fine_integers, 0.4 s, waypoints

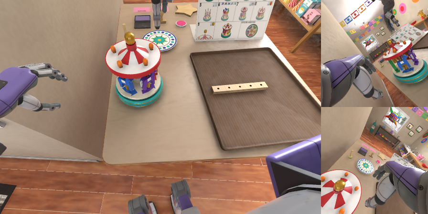R 550 -142 1031, 0 0 -100, 90 -44 0, 70, tips 15 4 125, 24 89 126, 6 89 125, -10 40 66. L 466 176 923, 44 -24 -87, -76 42 -50, 60, tips 14 -9 125, 21 -84 126, 4 -84 125, -13 -85 122. Base. Head -18 59. Camera 174 -21 1205, 48 -16 -86, -31 -95 0
54994,-14216,103075,-26624,-16667,-79,6958,1482,443,12462,2379,8915,12565,628,8888,12523,-992,4011,6561,46625,17569,92350,-14177,24200,-6467,5975,1450,-914,12466,2104,-8368,12576,397,-8411,12539,-1253,-8455,12184,0,0,0,-3179,10356

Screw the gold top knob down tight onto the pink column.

53702,-21664,102779,-26647,-16647,1,6955,1524,384,12460,2373,8981,12554,623,8910,12524,-992,4011,6572,46604,17550,92323,-14181,24225,-6462,6004,1455,-889,12466,2100,-8392,12575,403,-8396,12600,-1249,-8496,12184,2,8,3,-3176,10357
